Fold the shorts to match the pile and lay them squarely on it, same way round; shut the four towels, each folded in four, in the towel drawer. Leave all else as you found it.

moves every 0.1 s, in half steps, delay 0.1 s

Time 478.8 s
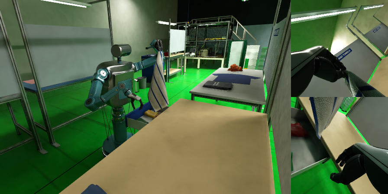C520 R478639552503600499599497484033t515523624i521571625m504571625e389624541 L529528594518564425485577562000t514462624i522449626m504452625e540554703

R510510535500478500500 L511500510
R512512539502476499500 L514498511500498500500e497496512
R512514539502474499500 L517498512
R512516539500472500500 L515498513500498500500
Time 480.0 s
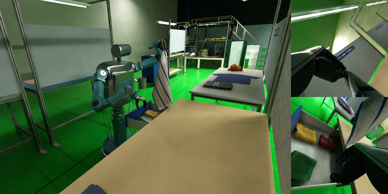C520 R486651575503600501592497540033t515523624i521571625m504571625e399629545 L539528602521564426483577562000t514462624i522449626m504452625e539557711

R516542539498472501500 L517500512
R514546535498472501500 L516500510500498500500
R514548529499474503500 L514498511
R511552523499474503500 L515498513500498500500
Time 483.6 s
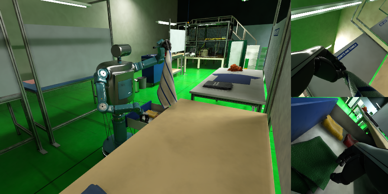C520 R490692587500600500570500571033t515523624i521571625m504571625e405639557 L550527610524564427480576561000t514462624i522449626m504452625e539560717

hold
hold
hold
R500502500
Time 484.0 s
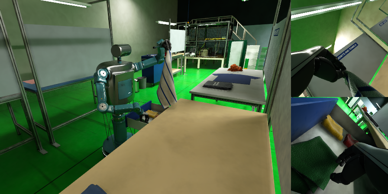C520 R490692587500600500570500571033t515523624i521571625m504571625e405639557 L550527610524564427480576561000t514462624i522449626m504452625e539560717

R499504498
R497508499500502500500
R496510500
R495512498498502501500
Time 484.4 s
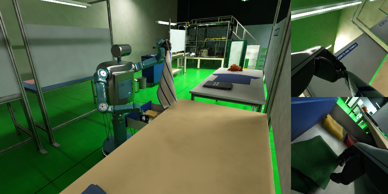C520 R490693586500600500571500570033t515523624i521571625m504571625e405639557 L550527610524564427480576561000t514462624i522449626m504452625e539560717

R497512499
R500512500500502500500
R500510500
R500510500
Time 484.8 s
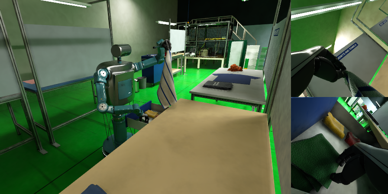C520 R490696586500600500572500570033t515523624i521571625m504571625e404640558 L550527610524564427480576561000t514462624i522449626m504452625e539560717

R500512500
R500512500
R500512500
R500500500
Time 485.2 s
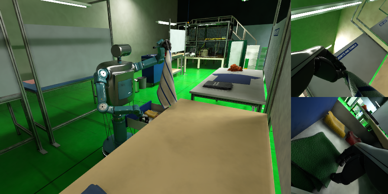C520 R490698586500600500572500570033t515523624i521571625m504571625e405640558 L550527610524564427480576561000t514462624i522449626m504452625e539560717

hold
hold
hold
hold
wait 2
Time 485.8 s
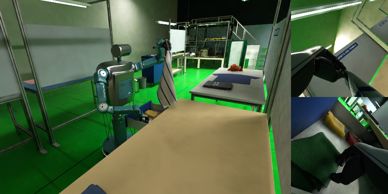C520 R490698586500600500572500570033t515523624i521571625m504571625e405640558 L550527610524564427480576561000t514462624i522449626m504452625e539560717

hold
R500502500
R500504500
hold
hold
R499504498i499501500
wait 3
Rt500503500i500498500m500497500
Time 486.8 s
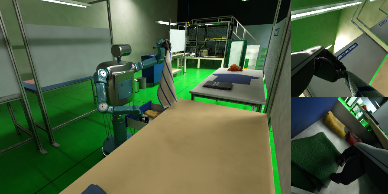C520 R490698586500600500572500570033t515523624i521571625m504571625e405640558 L550527610524564427480576561000t514462624i522449626m504452625e539560717

R500504500t500505500i501496500m500496500
Rm500496500
Rt500504500i500496500m500496500
R499506498t500504500i500496500m500496500
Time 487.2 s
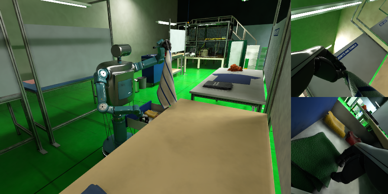C520 R490698586500600500572500570026t515527624i521568625m504567625e405640558 L550527610524564427480576561000t514462624i522449626m504452625e539560717

Ri500496500m500496500
Rt500504500i500496500m500495500
Rt500504500i500496500m500495500
Rt500504500i500496500m500495500
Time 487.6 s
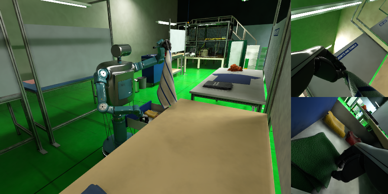C520 R490698586500600500572500570018t515531624i521565625m504562625e405640559 L550527610524564427480576561000t514462624i522449626m504452625e539560717

Rt500504500i500496500m500495500
Rt500504500i500495500m500495500
R497506499t500504500i500495500m500495500
Rt500505500i500494500m500495500
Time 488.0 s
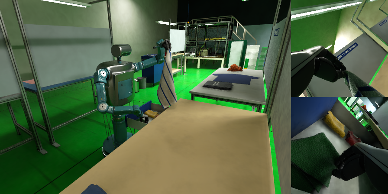C520 R490698586500600500572500570009t515534625i521562626m504556625e405640559 L550527610524564427480576561000t514462624i522449626m504452625e539560717

R497506499t500505500i500498499m500495500
Rt500506500m500495500
Rt500506500m500495500
Rt500507500
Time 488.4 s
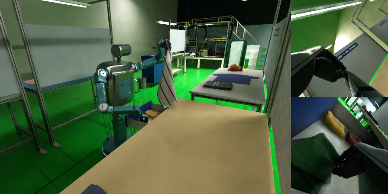C520 R490698586500600500572500569001t515539625i521560626m504550625e405640559 L550527610524564427480576561000t514462624i522449626m504452625e539560717

Rt501507499i500499500
R497504499t502511496i499494498m500496498
Rt503526489i499483494m501491495
Rt505538480i498474489m502487492
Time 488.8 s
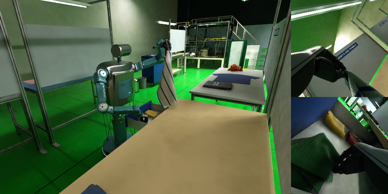C520 R490698586500600500572500570000t514542626i521561626m504548626e405640558 L550527610524564427480576561000t514462624i522449626m504452625e539560717

R497506499t506540479i498473488m502486492
hold
Rt506538479
R500506500
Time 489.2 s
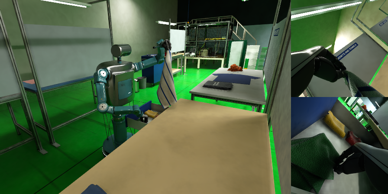C520 R490698586500600500572500569000t514545625i522560626m504544624e405640558 L550527610524564427480576561000t514462624i522449626m504452625e539560717

hold
hold
hold
hold
hold
hold
R500504500
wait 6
R498496501
R498486501
R500474500
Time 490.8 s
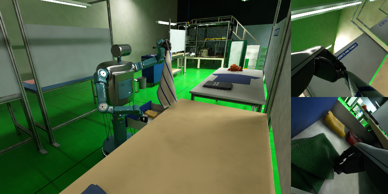C520 R490697586500600500572500570000t514545625i522560626m504543624e405640558 L550527610524564427480576561000t514462624i522449626m504452625e539560717

R502466499
R502462499499500498500
R500462500501500497500
R500462500503502496500
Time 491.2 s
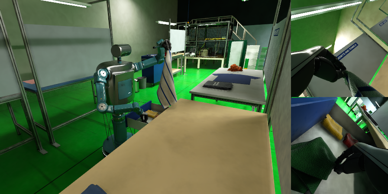C520 R490691586500600500572500570000t514545625i522560626m504543624e404639557 L550527610524564427480576561000t514462624i522449626m504452625e539560717

R503464501
R503470501504502498500
R503478501
R502488499
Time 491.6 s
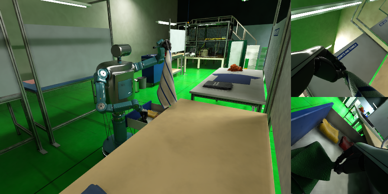C520 R490684586502600502573497569000t514545625i522560626m504543624e404637555 L550527610524564427480576561000t514462624i522449626m504452625e539560717

hold
hold
R500500500
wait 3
R500488500
